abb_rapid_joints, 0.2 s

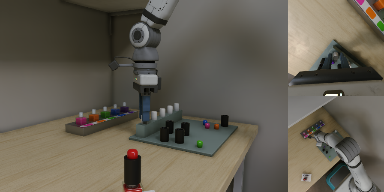R joints 2 42 105 0 33 -45, 590 -19 66, 0 0 -100, 68 -74 0, 26. Torso joints 520. Camera 239 583 225, 50 -85 -14, -86 -51 1
MoveAbsJ [2.1,42.3,104.9,0.3,32.7,-45.1], vmax, fine, tool0;
g_MoveTo 25.9;
Set_torso [519.8];

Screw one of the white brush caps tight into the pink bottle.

MoveAbsJ [2.1,43.0,104.9,0.3,32.0,-45.1], vmax, fine, tool0;
